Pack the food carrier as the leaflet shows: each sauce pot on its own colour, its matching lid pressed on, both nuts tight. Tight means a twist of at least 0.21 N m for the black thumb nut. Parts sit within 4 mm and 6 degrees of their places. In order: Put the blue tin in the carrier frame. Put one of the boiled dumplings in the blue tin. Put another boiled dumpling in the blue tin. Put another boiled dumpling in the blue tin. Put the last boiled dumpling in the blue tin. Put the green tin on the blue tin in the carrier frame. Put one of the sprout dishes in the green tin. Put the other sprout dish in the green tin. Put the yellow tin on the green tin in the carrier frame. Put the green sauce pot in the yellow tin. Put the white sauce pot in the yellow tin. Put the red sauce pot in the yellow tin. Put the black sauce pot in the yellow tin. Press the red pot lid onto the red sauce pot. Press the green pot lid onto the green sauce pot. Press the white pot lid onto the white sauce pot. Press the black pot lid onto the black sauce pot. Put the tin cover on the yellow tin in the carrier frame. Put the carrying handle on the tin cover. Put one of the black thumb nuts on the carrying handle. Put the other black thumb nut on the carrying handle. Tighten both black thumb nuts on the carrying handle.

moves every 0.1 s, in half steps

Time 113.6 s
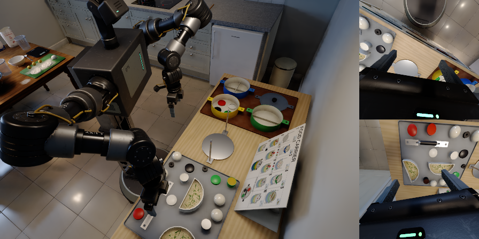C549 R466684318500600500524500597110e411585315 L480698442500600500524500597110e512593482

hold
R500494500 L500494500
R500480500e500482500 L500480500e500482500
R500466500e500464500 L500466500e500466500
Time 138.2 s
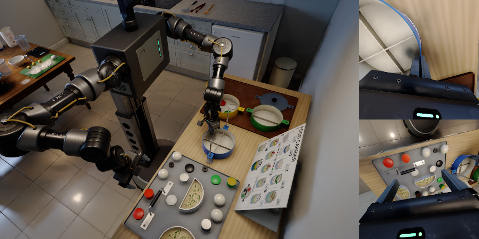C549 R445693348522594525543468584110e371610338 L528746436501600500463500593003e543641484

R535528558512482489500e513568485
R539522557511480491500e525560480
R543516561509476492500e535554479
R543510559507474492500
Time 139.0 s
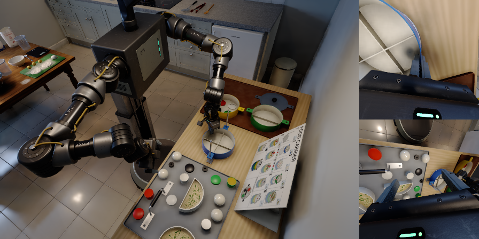C549 R461698369520590539509458590110e385629331 L528746436501600500463500593003e543641484

R530496540492468498500e571500479
R525494528489472501500e567490484
R520492518487474500500e563482485
R516490511485476502500e561474491 Le502500501
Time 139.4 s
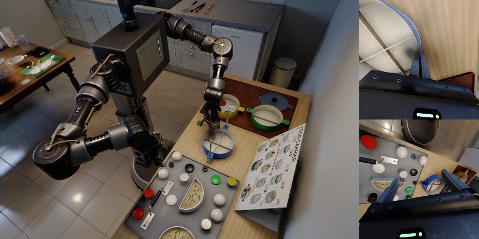C549 R465697374513593535491465593110e399628328 L528746436500600500463500593003e543641484

R513488506483476501500e556468494
R511486499480478503500e557464498
R506484493480480504500e551458498
R503484488480482504500e544454500
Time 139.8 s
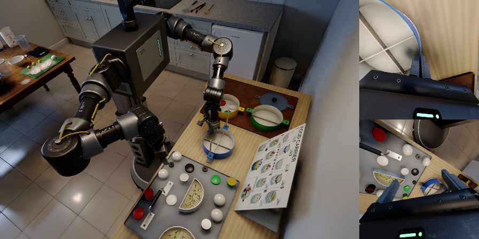C549 R467695374507596526479476595110e409621327 L528746436500600500463500593003e543641483

R503482484482484503500e534454504
R501482482482486503500e530456505
R499482481482488503500e526458505
R499482481482490503500e525460507
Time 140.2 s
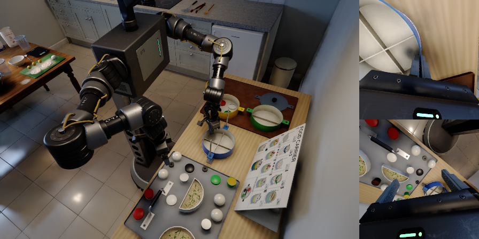C549 R467691370503599513469489595110e416612328 L528746436500600500463500593003e543641484

R498482479482492503500e522462509
R497484480484494504500e519464508
R497486482489496503500e512470508
R498488487491496502500e508476507
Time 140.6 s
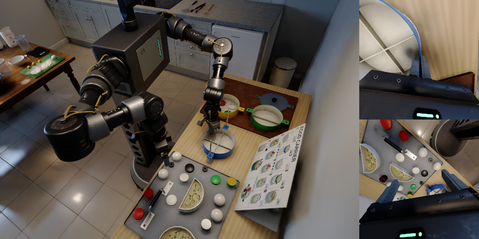C549 R467688366500600504466497594110e419605329 L528746436500600500463500593003e543641483

R499490489491496502500e509482505
R498492491e503488503
Re501494502
hold
